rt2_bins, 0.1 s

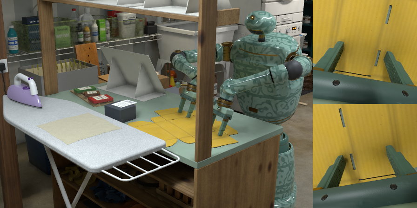R 582 -125 838, 34 -8 -94, -24 -97 0, 76. L 653 147 838, 33 -9 -94, -24 -97 0, 76. Base. Camera 2170 1444 1614, -63 -71 -31, -75 66 0

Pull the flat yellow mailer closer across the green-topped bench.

0 122 127 128 128 127 132 79 118 127 128 127 127 132 79 128 128 128
